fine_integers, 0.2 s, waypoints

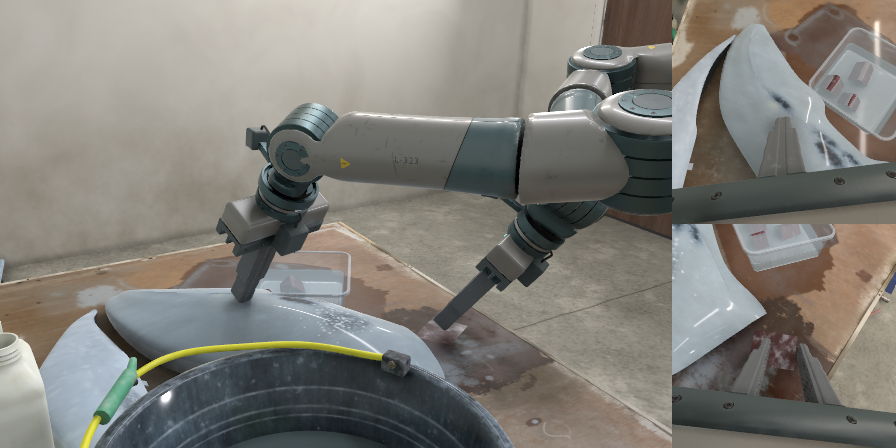R 671 150 27, 57 -15 -81, -25 -97 0, 40. L 932 305 98, 44 -25 -86, -50 -87 0, 0. Camera 589 1044 491, 26 -90 -35, -96 -28 1
67055,15008,2691,28908,-3723,9351,4021,93241,30507,9799,28113,-7488,7650,0

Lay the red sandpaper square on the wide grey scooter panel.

68317,15992,3095,28824,-3676,9380,4967,93137,30512,9230,28144,-7505,7547,23
